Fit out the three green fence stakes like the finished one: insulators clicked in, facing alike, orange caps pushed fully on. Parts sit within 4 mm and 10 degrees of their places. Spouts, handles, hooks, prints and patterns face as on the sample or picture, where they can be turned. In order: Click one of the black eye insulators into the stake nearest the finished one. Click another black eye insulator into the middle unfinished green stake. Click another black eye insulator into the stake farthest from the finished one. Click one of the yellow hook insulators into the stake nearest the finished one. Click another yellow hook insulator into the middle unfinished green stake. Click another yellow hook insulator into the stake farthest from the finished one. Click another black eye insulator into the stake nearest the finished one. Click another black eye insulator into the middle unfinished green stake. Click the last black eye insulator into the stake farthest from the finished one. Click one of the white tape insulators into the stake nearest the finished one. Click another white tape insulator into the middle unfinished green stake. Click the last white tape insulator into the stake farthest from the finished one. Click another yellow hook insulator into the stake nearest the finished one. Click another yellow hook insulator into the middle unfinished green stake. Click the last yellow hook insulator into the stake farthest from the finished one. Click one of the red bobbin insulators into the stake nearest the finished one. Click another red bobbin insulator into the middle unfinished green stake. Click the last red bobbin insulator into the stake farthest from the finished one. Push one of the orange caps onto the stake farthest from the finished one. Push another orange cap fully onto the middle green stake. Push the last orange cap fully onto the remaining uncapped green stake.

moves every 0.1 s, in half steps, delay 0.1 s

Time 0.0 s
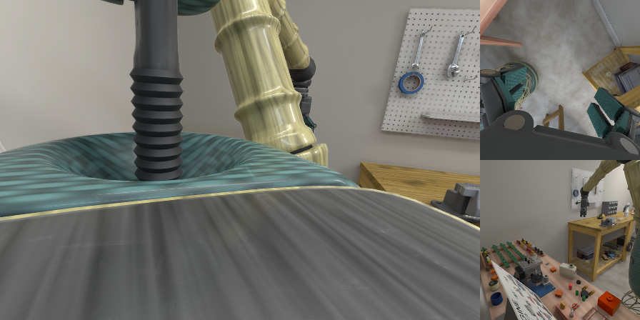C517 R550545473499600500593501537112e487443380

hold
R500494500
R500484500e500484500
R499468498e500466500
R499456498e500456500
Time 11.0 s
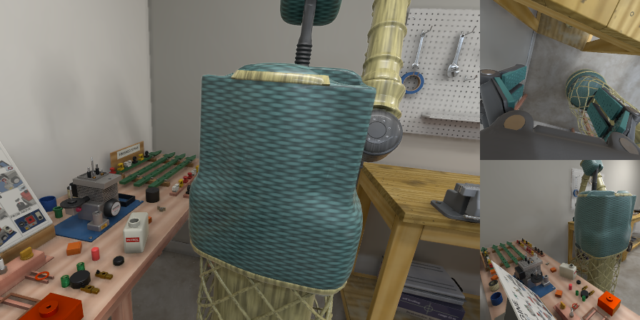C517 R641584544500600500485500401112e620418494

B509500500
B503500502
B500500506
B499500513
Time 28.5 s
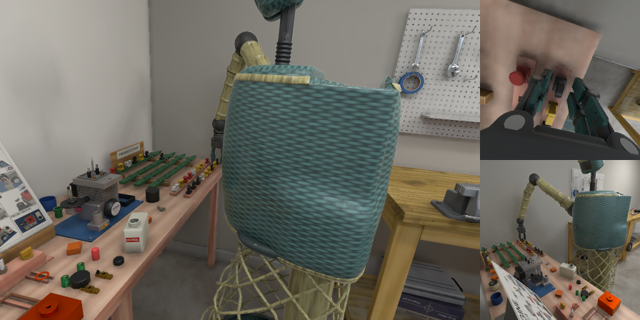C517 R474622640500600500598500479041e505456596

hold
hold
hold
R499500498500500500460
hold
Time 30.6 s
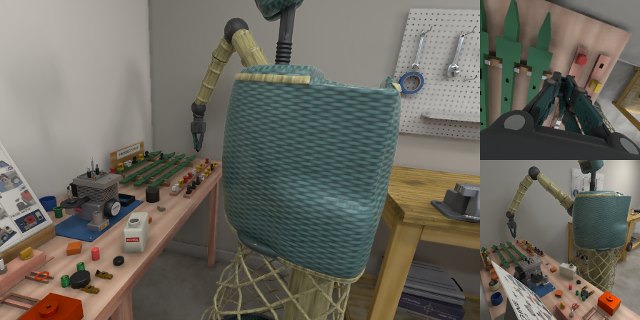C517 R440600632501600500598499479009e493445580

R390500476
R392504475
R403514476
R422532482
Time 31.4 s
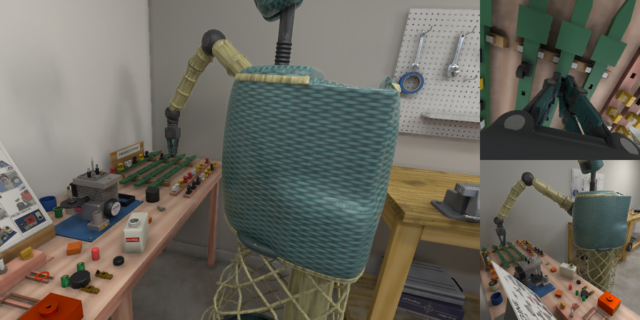C517 R407610625500600500598500480009e468460574

R502508499
R502504499
hold
hold
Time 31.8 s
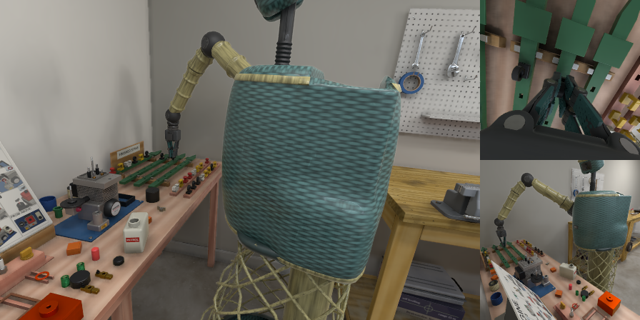C517 R408613625500600500598500480009e467462575

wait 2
R499500498
R499504498
R499508498
R500510500500500500508
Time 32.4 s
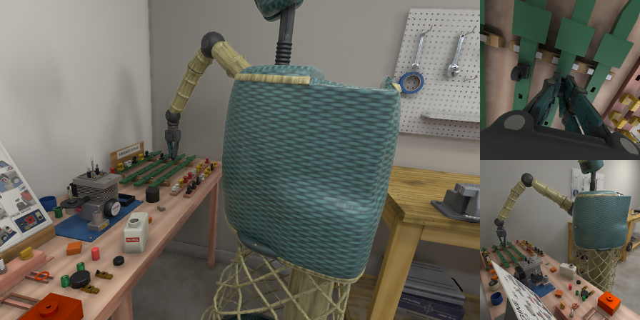C517 R408613625500600500598500480009e467462575

R500514500
R500514500
R499510498
hold
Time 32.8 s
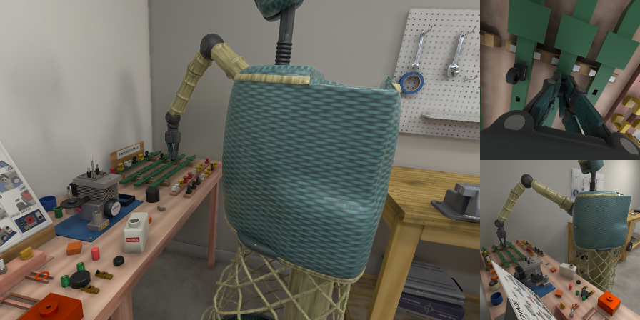C517 R408616625500600500598500480009e466465575

hold
hold
R500516500
R500530500
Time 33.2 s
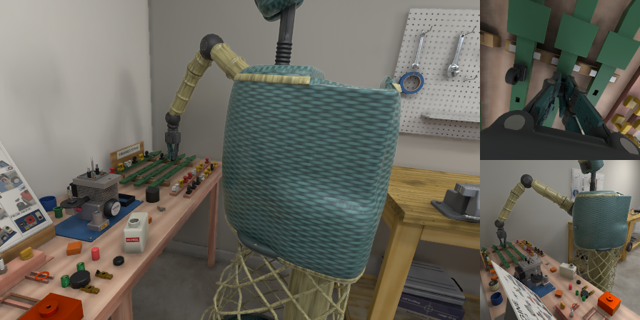C517 R408616625500600500598500480009e466465575

R500544500
R500552500
R500554500
R500550500
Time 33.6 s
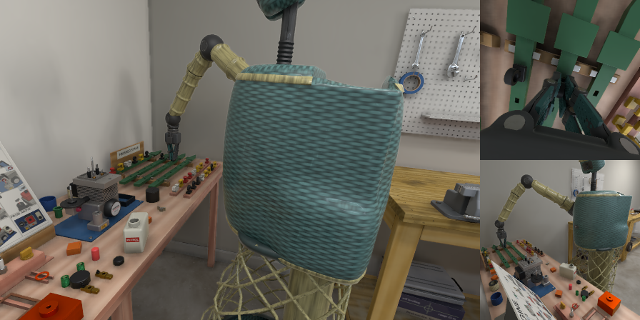C517 R408617625500600500598500480009e465466576

R500526500e503508508
R499502498e509492501
R502496499e506492500
Re503496501
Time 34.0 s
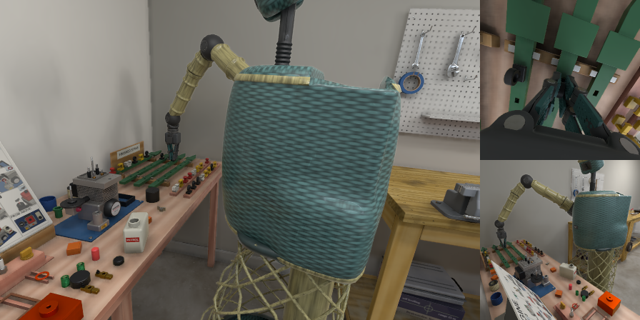C517 R408617625500600500598500480009e466465576

hold
R499496498
R500498500
hold
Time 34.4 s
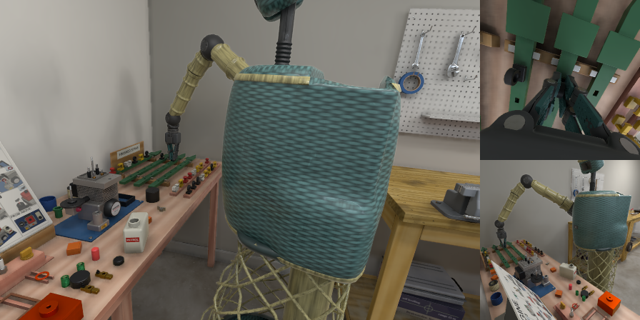C517 R408617625500600500598500480009e466465576

hold
hold
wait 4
R500498500500500500531
hold
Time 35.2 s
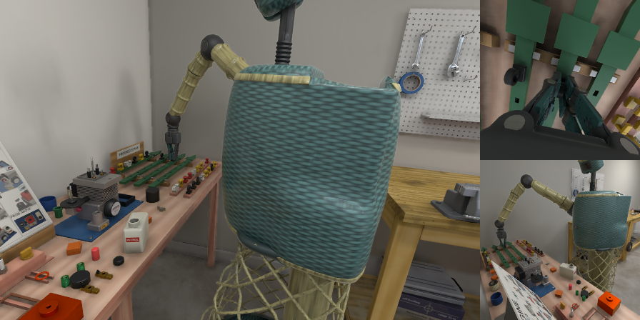C517 R408617625500600500598500480010e466465576

hold
hold
hold
R501486497
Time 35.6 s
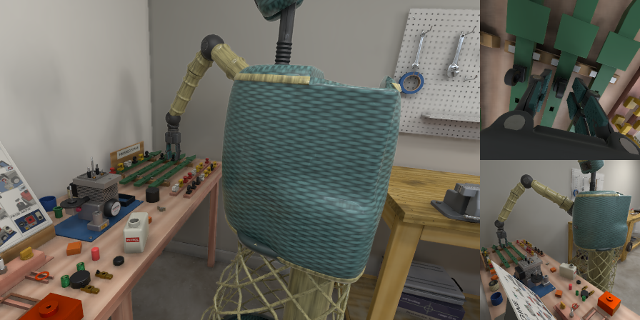C517 R408617625500600500598500480040e467465577

R501462497
R515446495
R540440488
R568456483
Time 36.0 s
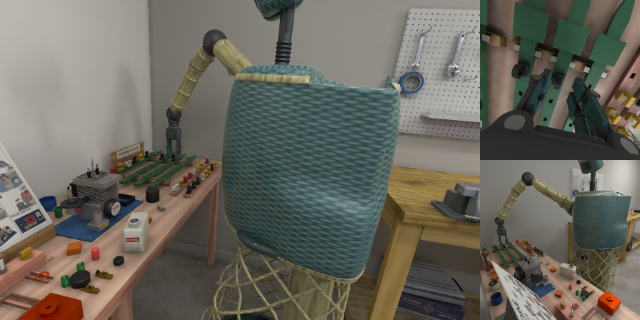C517 R410609624500600500598500480040e469460575

R588478479
R599494479
R600498477
R602500476e549464502
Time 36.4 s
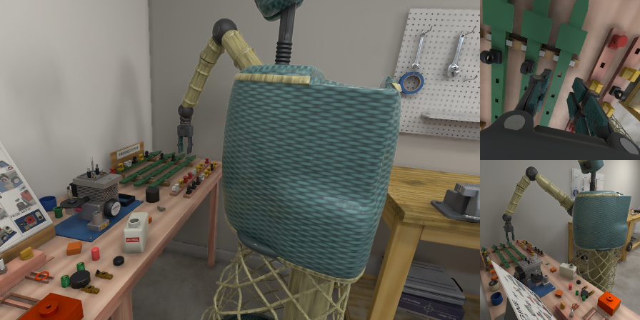C517 R429604620499600500598501480040e480448573

R602500476e549468502
R600500477e549470502
R598502477e547472503
R594514479e539484508
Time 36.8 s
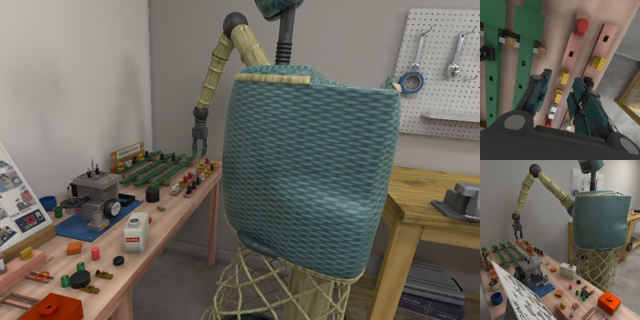C517 R451604615499600500598501480040e491441574

R588530479e527500518
R563550485e505520526
R530564494e481538532
R508562497e472544529
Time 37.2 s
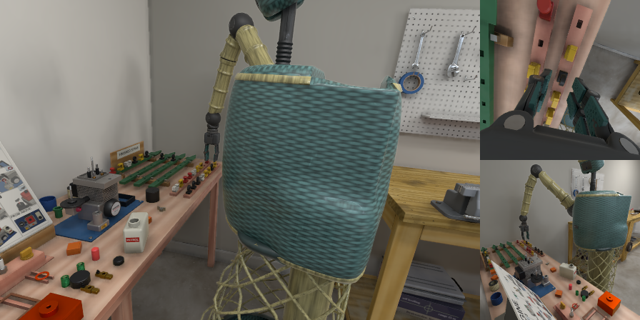C517 R467612611499600500598501480040e497440578

R499548498e475536521
R499528498e484524514
R500514500e492512507
R499506498e497506503
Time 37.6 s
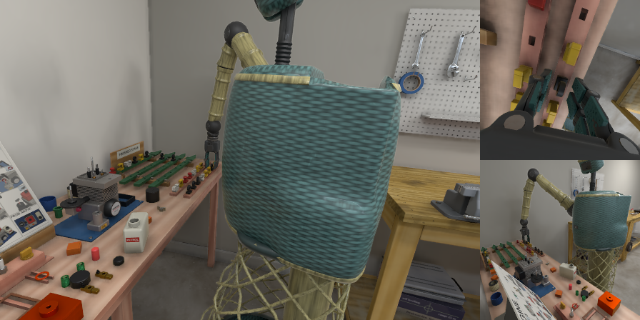C517 R467621611500600500598500480041e493448583

R499504498e499502503
hold
hold
R501498497500500500460
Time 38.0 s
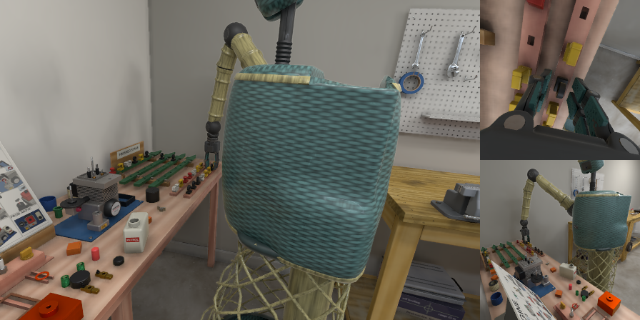C517 R467622611500600500598500480041e492449584

hold
hold
hold
hold
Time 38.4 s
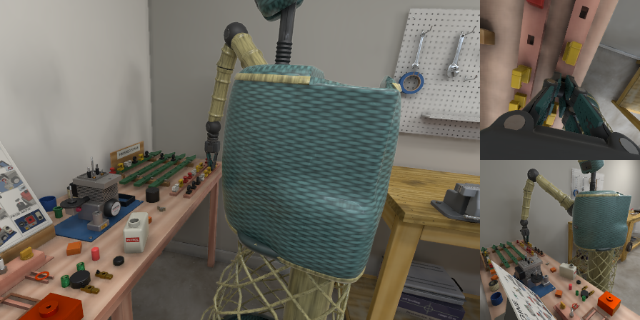C517 R468622611500600500598500480009e492449583

R500484500
R500460500
R496432499
R486410503
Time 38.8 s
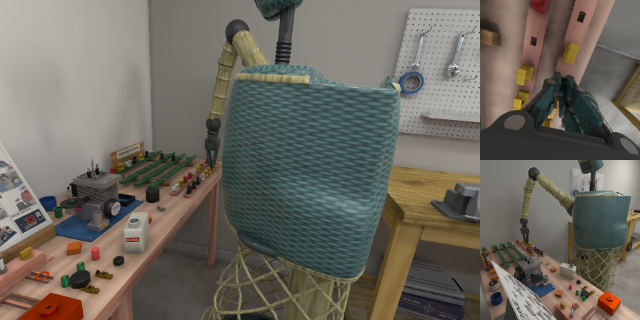C517 R467617611500600500598500480009e494446582

R460414507e521450455
R429438515e494478468
R405466524e466504482
R394488525e452522495
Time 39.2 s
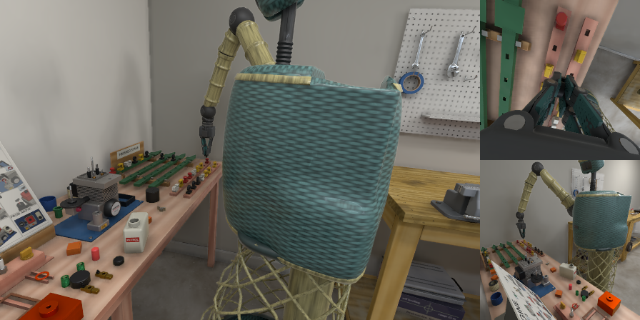C517 R456601614500600500598500480009e497436573

R393500526e445532500
R394506523503500501500e444540504
R408522521e448546509
R429540515
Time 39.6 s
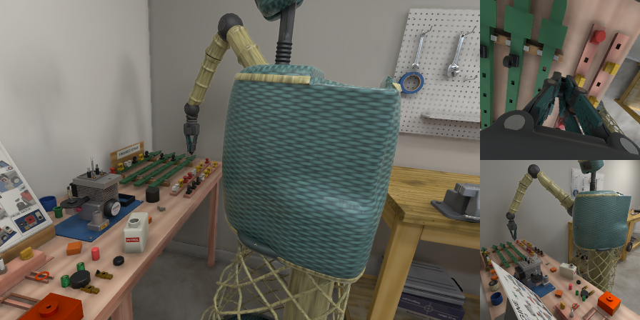C517 R434601619501600500598499480009e486443572

R459550510
R484546503
R500532500
R502516499
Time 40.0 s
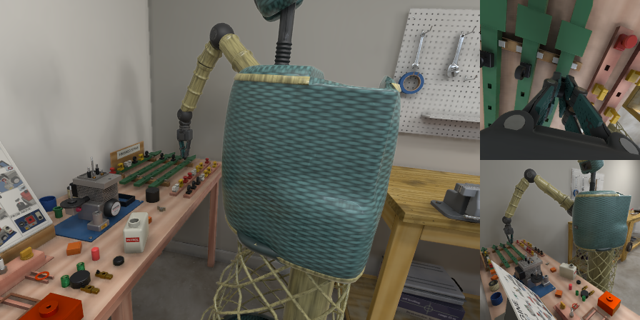C517 R426611621500600500598500480009e477453575

R501508497
hold
hold
hold
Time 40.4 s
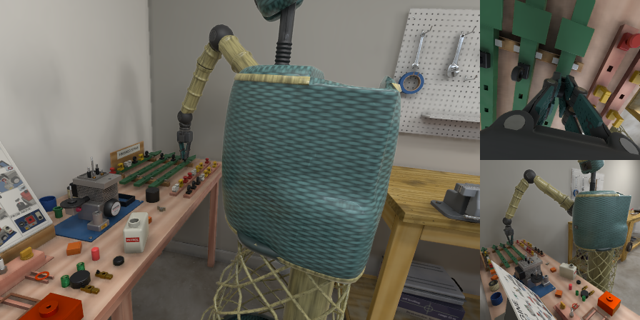C517 R426613621500600500598500480009e476454576

hold
R500500500
R500502500
R499504498
R499508498
R499512498500500500508
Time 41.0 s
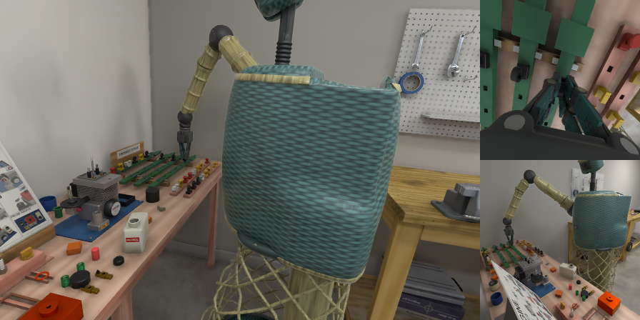C517 R426613621500600500598500480009e476455576

R499514498
R500514500
R502510499
hold
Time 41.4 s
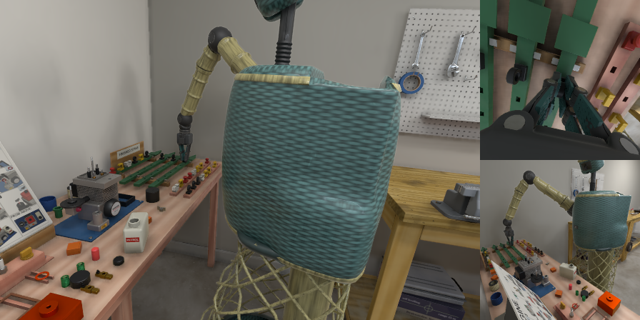C517 R426616621500600500598500480009e475457577

hold
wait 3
R499516498
R499530498
R500542500
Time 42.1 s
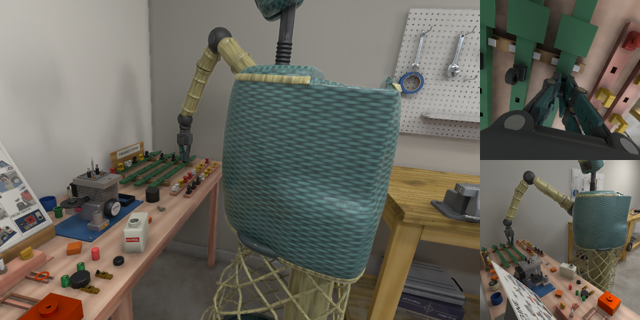C517 R426616621500600501598500480009e474457577

R500548500
R500550500
R500548500
R502524499
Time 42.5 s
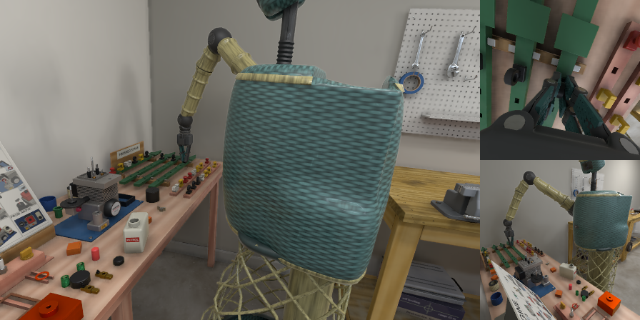C517 R426617621500600501598500480009e474458577

R502502499
R502496499
hold
hold
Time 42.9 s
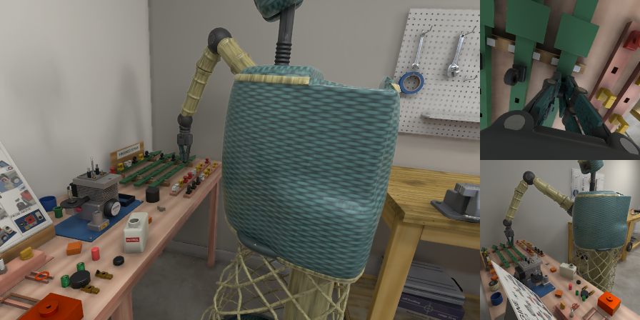C517 R426617621500600500598500480009e475457577

R501498497500500500500
hold
hold
hold
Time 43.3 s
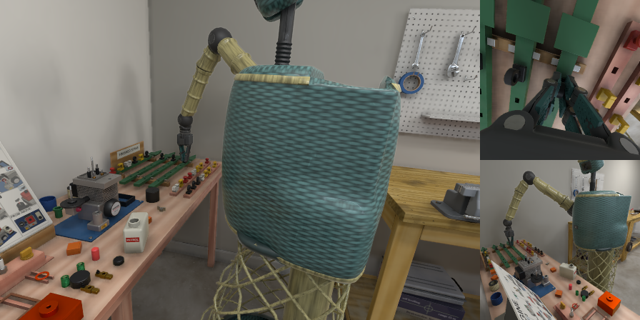C517 R426617621500600500598500480009e475457577

R499498498
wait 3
R502498499500500500531
hold
hold
R499500498
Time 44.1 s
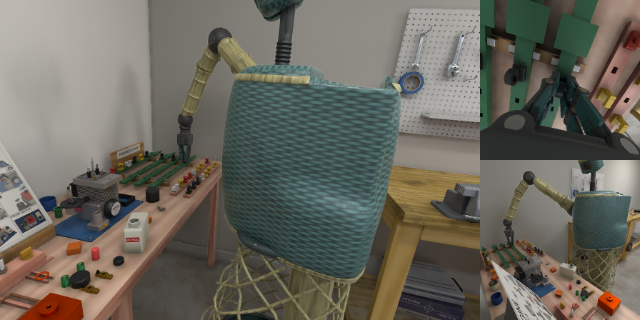C517 R426617621500600500598500480023e475457577

hold
hold
R500494500
R500474500
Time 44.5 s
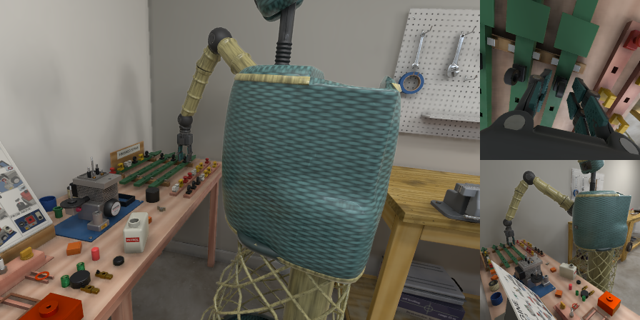C517 R426617621500600500598500480040e475457577

R506454498
R527444491
R552446485
R574466481
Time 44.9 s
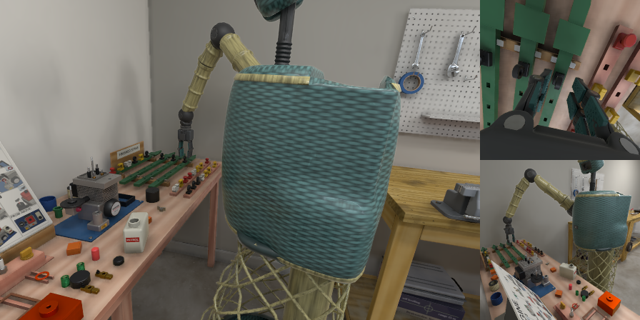C517 R428609621500600500598500480040e479451575

R588494479
R586524479
R572544482
R540558488
